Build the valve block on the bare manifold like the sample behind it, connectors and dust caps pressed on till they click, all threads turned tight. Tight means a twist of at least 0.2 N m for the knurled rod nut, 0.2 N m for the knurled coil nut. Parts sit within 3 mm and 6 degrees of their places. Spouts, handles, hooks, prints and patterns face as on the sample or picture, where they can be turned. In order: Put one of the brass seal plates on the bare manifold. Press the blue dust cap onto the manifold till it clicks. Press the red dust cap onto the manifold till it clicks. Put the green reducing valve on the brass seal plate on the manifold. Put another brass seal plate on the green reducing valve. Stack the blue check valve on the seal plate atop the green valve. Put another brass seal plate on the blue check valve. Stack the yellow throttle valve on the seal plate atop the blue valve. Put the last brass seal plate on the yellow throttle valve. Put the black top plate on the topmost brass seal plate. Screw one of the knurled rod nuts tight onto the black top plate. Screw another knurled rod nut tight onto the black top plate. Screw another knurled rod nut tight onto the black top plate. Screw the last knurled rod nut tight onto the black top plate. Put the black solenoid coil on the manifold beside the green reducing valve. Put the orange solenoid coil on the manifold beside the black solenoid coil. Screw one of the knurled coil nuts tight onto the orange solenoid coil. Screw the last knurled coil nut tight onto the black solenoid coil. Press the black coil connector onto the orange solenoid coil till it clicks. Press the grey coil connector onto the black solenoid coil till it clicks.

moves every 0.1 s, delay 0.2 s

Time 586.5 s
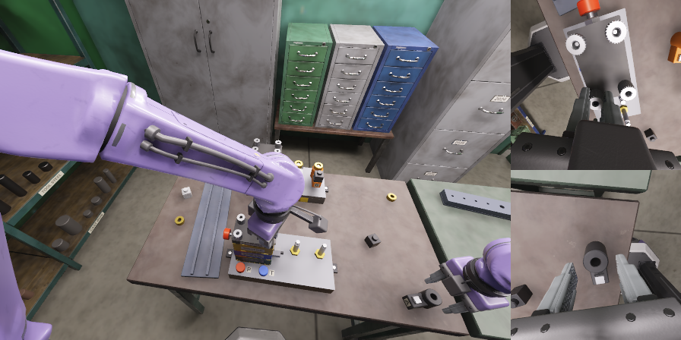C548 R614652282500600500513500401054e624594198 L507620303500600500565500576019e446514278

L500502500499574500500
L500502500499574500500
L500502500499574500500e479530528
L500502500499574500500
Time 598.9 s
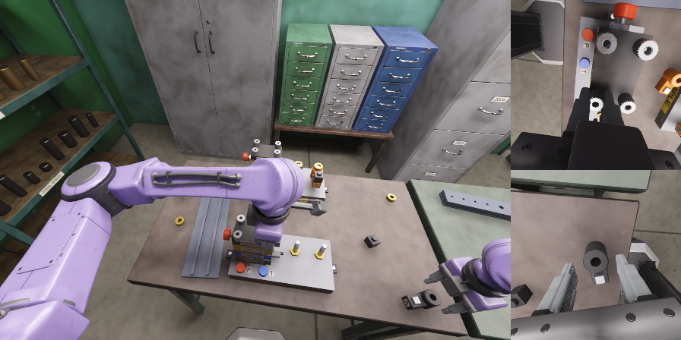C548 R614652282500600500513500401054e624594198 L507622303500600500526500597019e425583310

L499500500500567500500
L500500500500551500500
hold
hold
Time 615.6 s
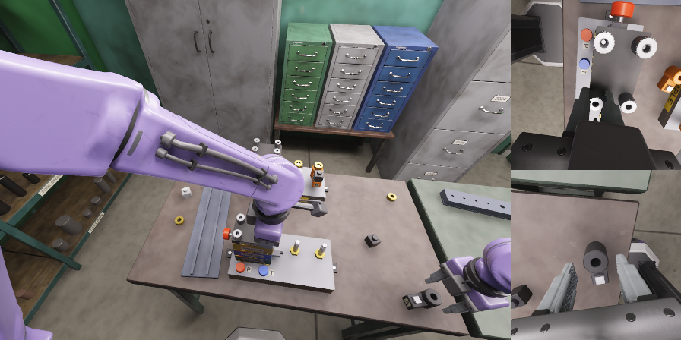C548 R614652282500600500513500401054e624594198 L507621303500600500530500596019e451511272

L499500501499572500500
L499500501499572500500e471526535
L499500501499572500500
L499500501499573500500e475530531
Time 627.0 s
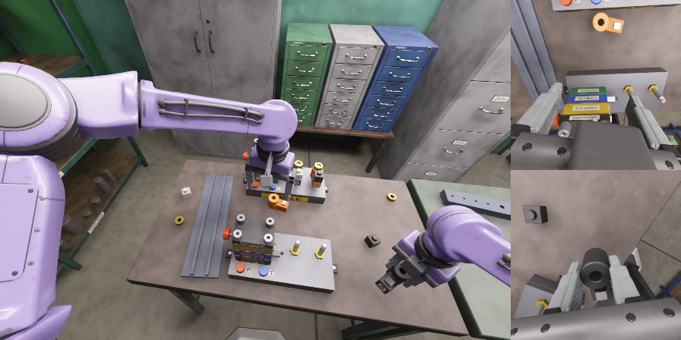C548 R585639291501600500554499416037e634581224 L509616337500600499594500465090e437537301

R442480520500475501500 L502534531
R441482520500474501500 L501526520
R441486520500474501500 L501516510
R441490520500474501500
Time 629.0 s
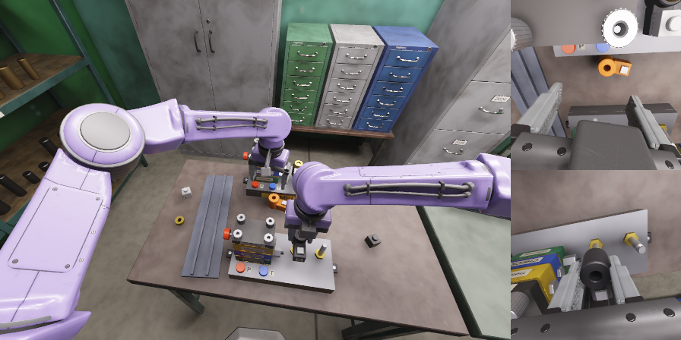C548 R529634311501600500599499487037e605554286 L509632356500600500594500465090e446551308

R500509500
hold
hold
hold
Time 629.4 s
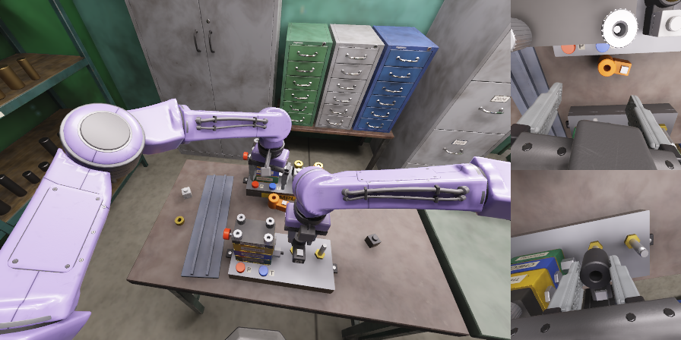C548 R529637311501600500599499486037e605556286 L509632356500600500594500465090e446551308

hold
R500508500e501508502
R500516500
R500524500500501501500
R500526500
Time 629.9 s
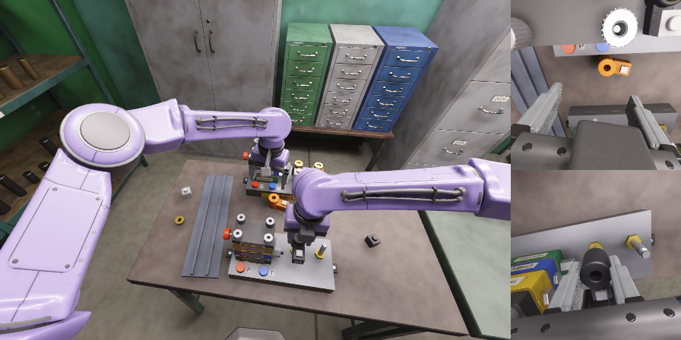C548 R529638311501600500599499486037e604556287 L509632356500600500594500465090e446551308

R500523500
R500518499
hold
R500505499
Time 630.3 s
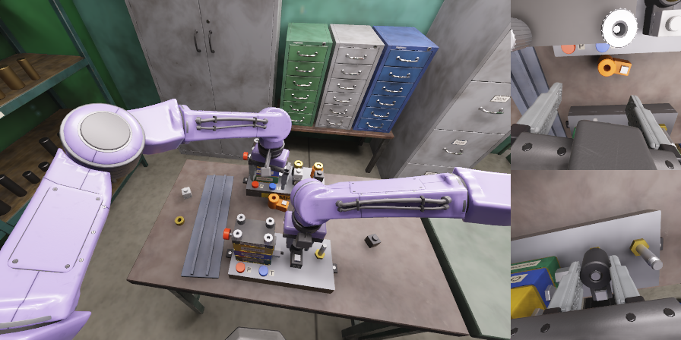C548 R529646311500600500599500485037e604561288 L509632356500600500594500465090e446551308

hold
hold
hold
R500500500499500500510
R500500500499500500508
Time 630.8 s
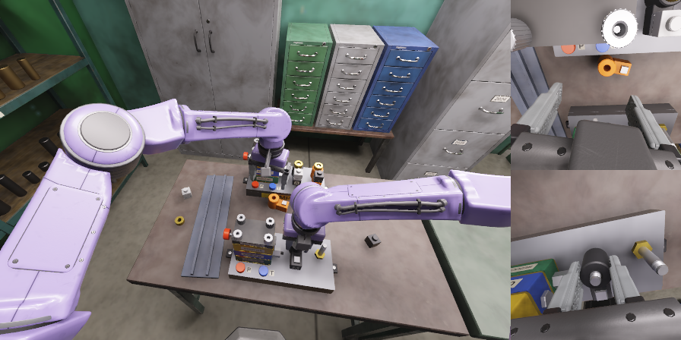C548 R529648311500600500599500485037e604562289 L509632356500600500594500465090e446551308

hold
hold
R500498500 L500501500
R500489500 L504507500
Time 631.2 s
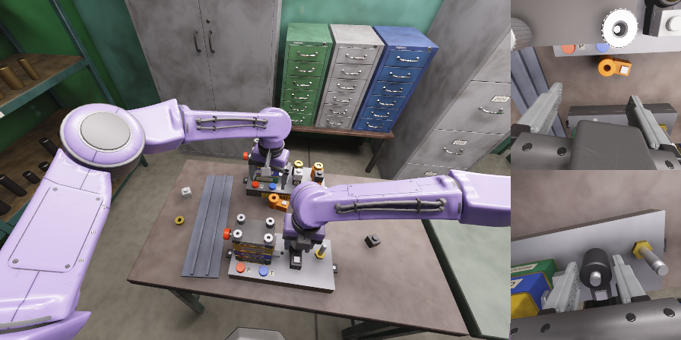C548 R529649311500600500599500485045e604562289 L509632356500600500594500465090e446551308

R502478501e505491494 L508516499
R513467508501499500500e513487486 L514529498
R527464515e522488478 L519539498
R543472524500498500500e528495473 L521542498
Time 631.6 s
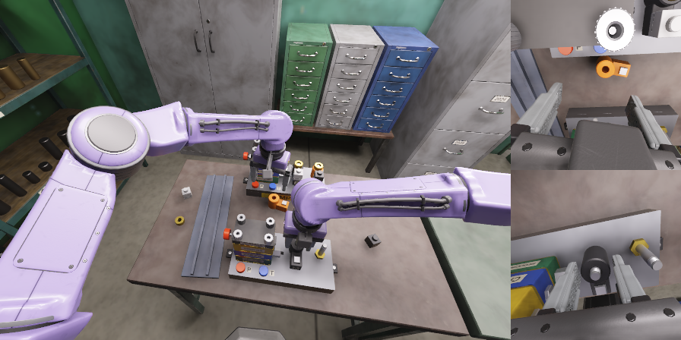C548 R529644311500600500599500485045e604561288 L511635356500600500594500465090e447552308

R555485530e531504471 L519539498
R562497533499498499500e530512472 L515530499
R564505534500498499500 L510521499
R564510534500497499500 L506512500
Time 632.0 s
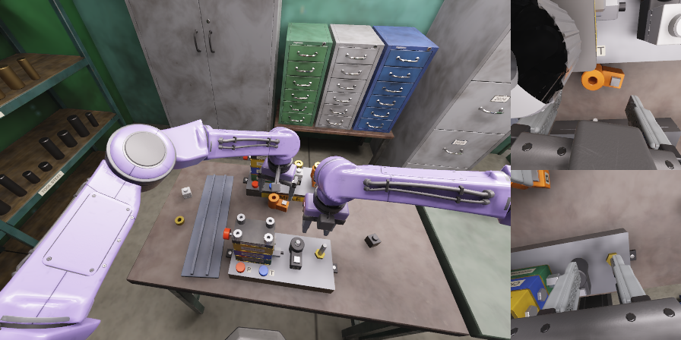C548 R542636319499600500599501487045e612559280 L517648355500600499594500465090e454561309

R564512535 L502506499
R564514534500498499500
R564516534500498500500
R564517535500498500500
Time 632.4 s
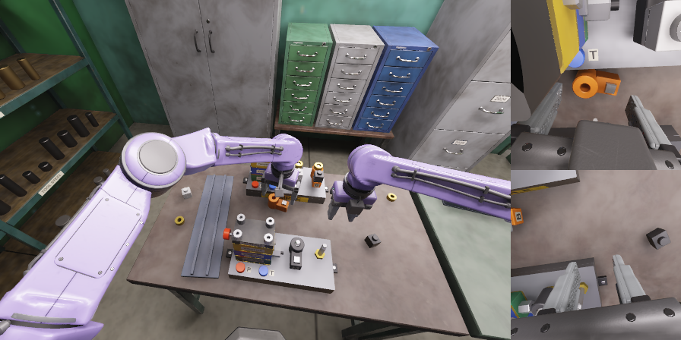C548 R563639330500600500600500490045e620563273 L519652355500600500594500465090e457565309

R564518535500498500500e503514498
R564519534501498499500e501514501
R563519534501498499500e498514505
R562520534501498499500e494515511
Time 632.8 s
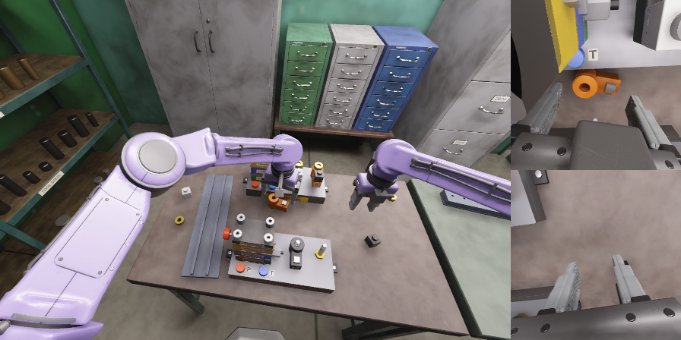C548 R584644342499600499600501492045e622567270 L519652355500600500594500465090e457564309

R562521534501498499500 L500500500
R561522534501498499500
R560522534501497499500
R555520531
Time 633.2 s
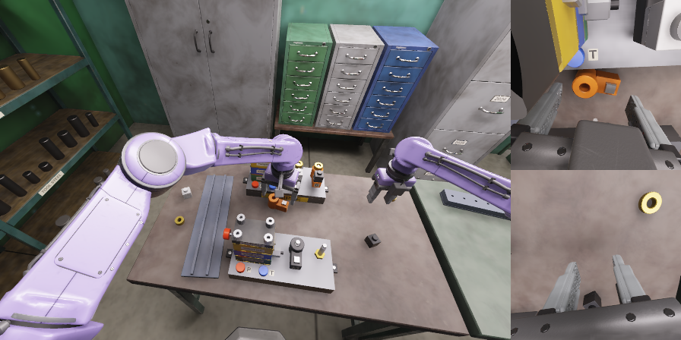C548 R604651353500600499600500495045e621572273 L519652355500600500594500465090e457564309

R547518528
R535514521501499499500
R524510515
R513506509
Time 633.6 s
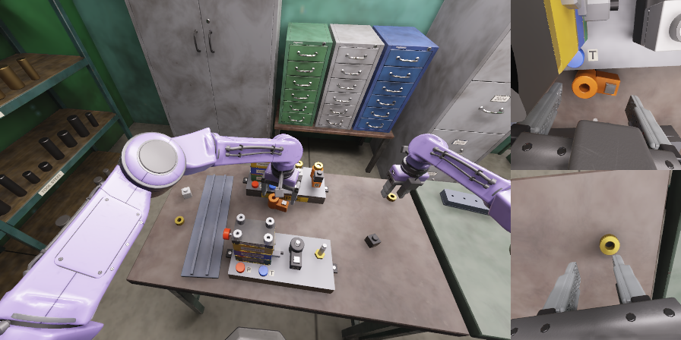C548 R622658362500600499600500497045e614578281 L519652355500600500594500465090e457564309

hold
hold
hold
hold
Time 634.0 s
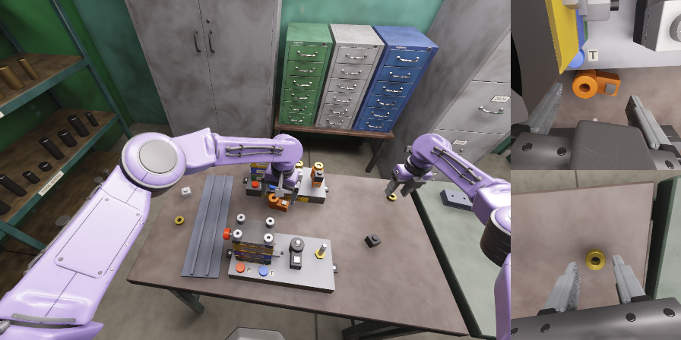C548 R627660365501600500600499497045e608582286 L519652355500600500594500465090e457564309

L500507500
L500515500
L500523500
L500526500
L500525500e503519501
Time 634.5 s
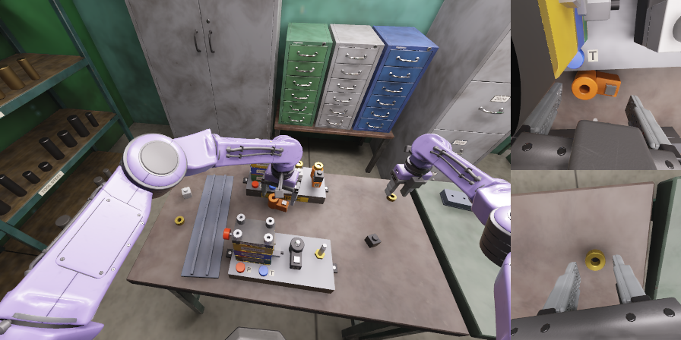C548 R627660365501600500600499497045e608582287 L519654355500600500594500465090e457566309

L500521500
L500514500
hold
hold
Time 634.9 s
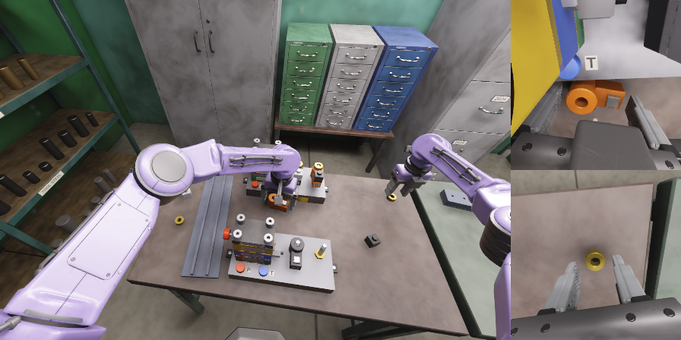C548 R627660365501600500600499497045e608582287 L519662355500600500594500465090e458571309

L500500499500500500460
L500500500500500500460
L500500500500500500460
L500500500500500500490
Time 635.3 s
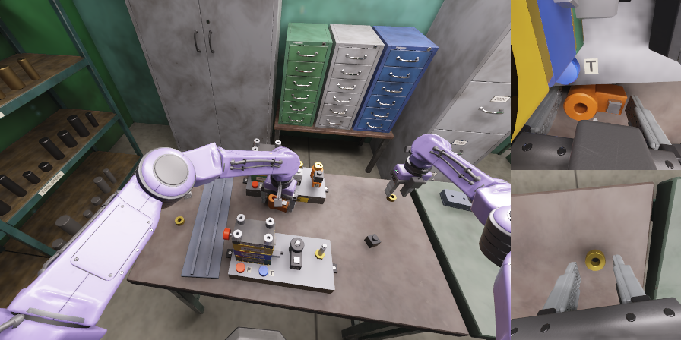C548 R627660365501600500600499497045e608583287 L519664355500600500594500465085e459573310

L500498500500500500490
L500490500500500500490
L500478499
L501463496500502500500
L503452492500506500500
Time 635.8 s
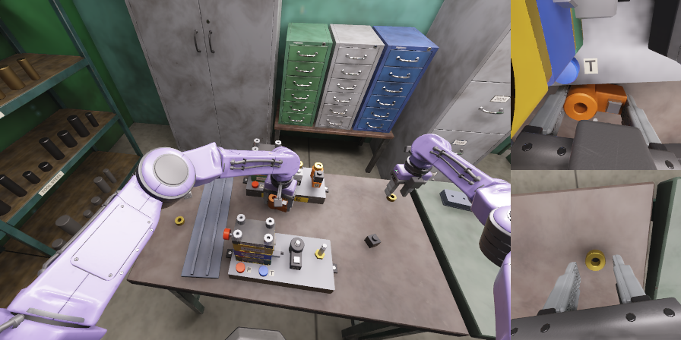C548 R627660365501600500600499497045e608583287 L519663355500600500594500465073e459572309

L507453484500512500500
L511460476500518500500e492473497
L514468470500522500500e494479497
L515473468500524500500e496483497
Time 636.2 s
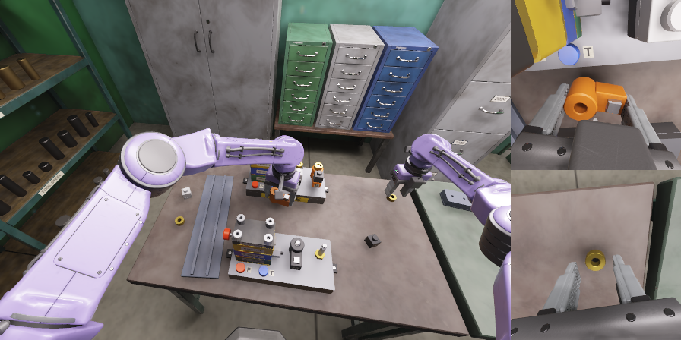C548 R627660365501600500600499497045e608583287 L520651353500600500591500459073e456563309

L516476467500524500500e497484496
L516479467500525500500
L516481467500525500500
L516482467500525500500
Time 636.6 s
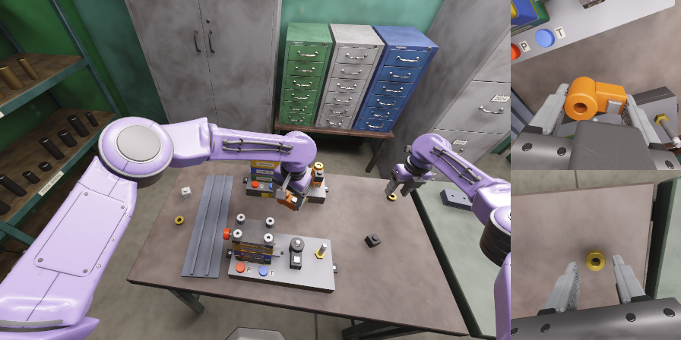C548 R627660365501600500600499497045e608582287 L525641343500600500578500438073e455556308

L516483467499524500500
L516485467499524500500
L516487467500524500500e505497498
L516490467500525500500
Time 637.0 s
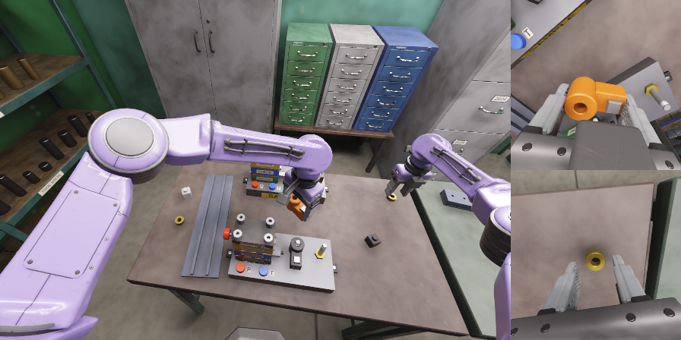C548 R627660365501600500600499497045e608582287 L530635333500600500558500418073e455552307

L515492467500525500500
L516494467500525500500
L516497467500524500500
L516501467500524500500
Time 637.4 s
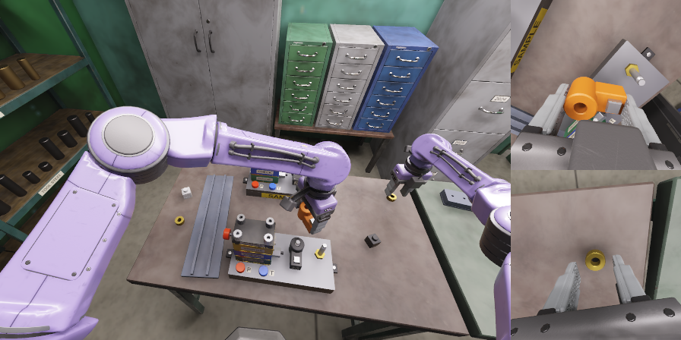C548 R627660365501600500600499497045e608582287 L536631322500600500533500406073e457551306

L515505468500524500500e512508499
L515509469499523500500e514511499
L512511474500519500500e511512500
L509510481500514500500
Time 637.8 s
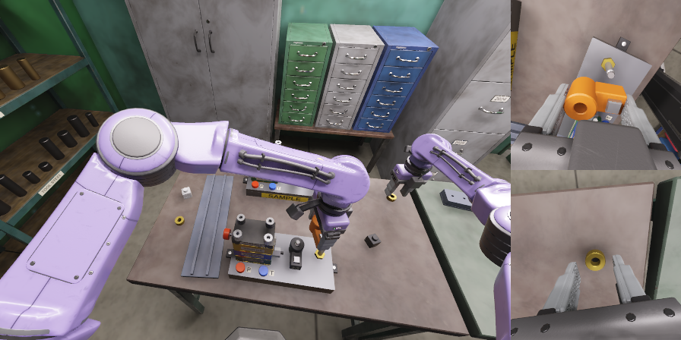C548 R627660365501600500600499497045e608582287 L541631312500600500506500400073e461552305

L505507488
hold
hold
hold
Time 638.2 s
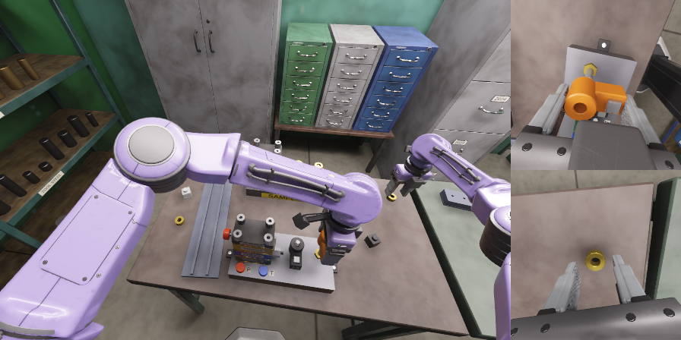C548 R627660365501600500600499497045e608582287 L544635305500600500488500401073e464555305

hold
L500503500500501500500
L501506500
L501509500
L500510500
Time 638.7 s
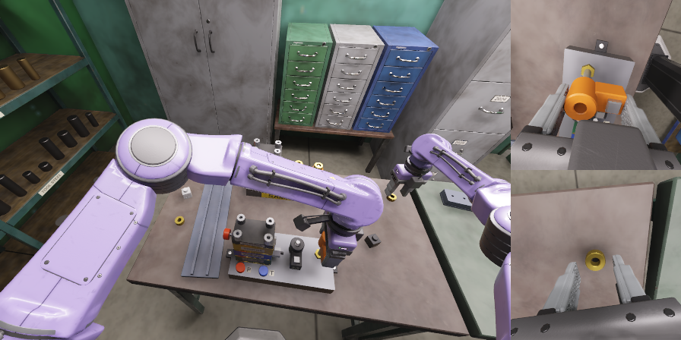C548 R627660365501600500600499497045e608582287 L545635304500600500487500401073e464555305

L499510500
L499510500
hold
L500504500
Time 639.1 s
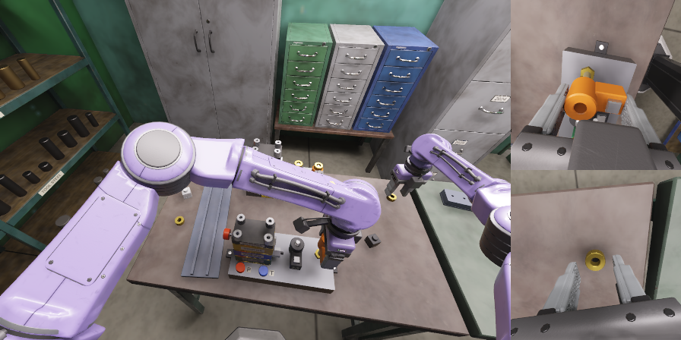C548 R627660365501600500600499497045e608582287 L545638304500600500486500401073e465557305

hold
hold
hold
L500507500
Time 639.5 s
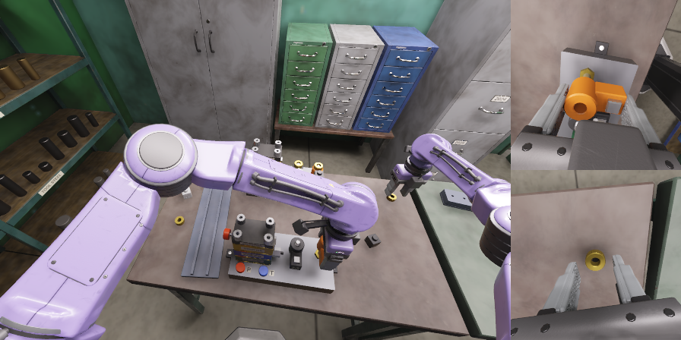C548 R627660365501600500600499497045e608582287 L545640304500600500486500401073e466558305

L500515500
L500523500499500500500
L500526500e504517502
L500523499e503516502
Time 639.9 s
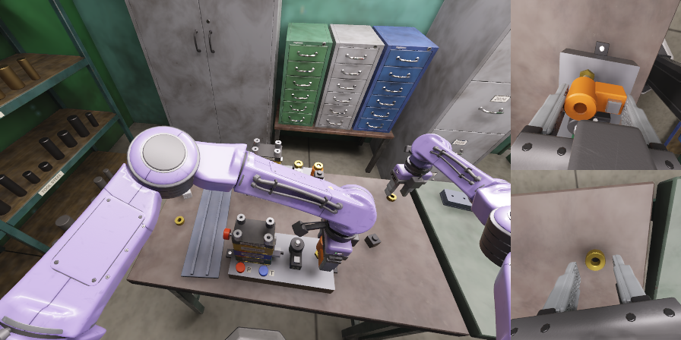C548 R627660365501600500600499497045e608582287 L545643304500600500486500401073e466558305

L499518500
L500510500
hold
L500501500
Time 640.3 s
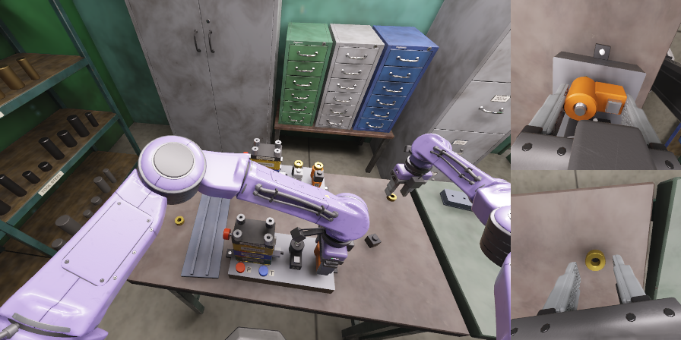C548 R627660365501600500600499497045e608582286 L545650304500600499487499401073e467563305

hold
hold
R499507500
R499514500
R499519499
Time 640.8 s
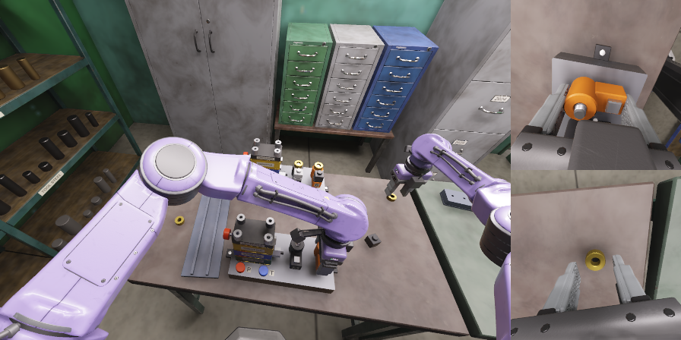C548 R627660365501600500600499497045e608582287 L545651304500600499487499401073e467564306

R499519499
R499513500
hold
R500503500
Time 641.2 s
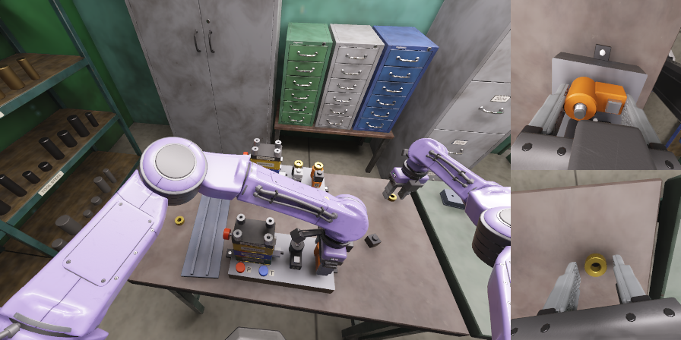C548 R626665365501600500600499497045e606585288 L545651304500600499487499401073e467564306

R500501500500499500460 L499500500500500500510
R500500500500499500460 L499500500500500500507
R500499500500500500460
hold
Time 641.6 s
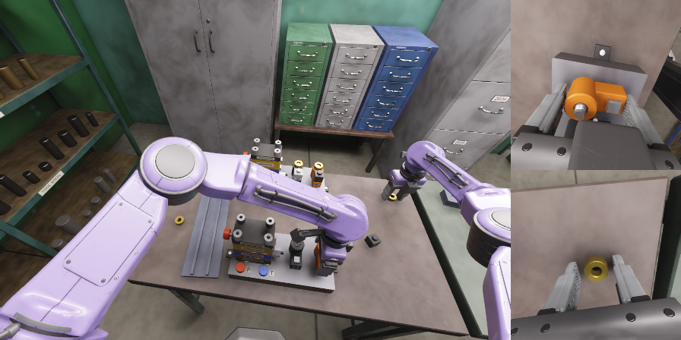C548 R626667365501600500600499498040e605586288 L545651304500600499487499401083e467564306

R499498500500500500500 L500498499
R496491498500498500500 L500490499
R491482494500496500500 L500478500
R478474484500490500500e532477474 L499460500500499500500e492477498
R463470473500483501500 L496446501500497500500e488471498
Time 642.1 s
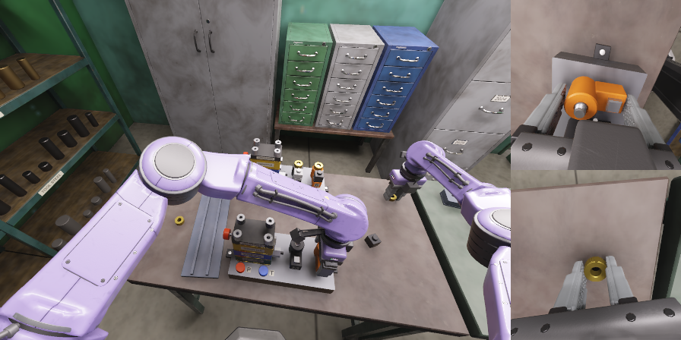C548 R626666365501600500600499498029e606586288 L545650304500600499486499401080e467563305

R452468465500478501500 L487438503500493500500e479464498
R446468462500475501500 L476438507500488500500e470460497
R444470461499474500500 L466443510500483500500e463460496
R444473461499474500500 L459450513500479500466e458463495
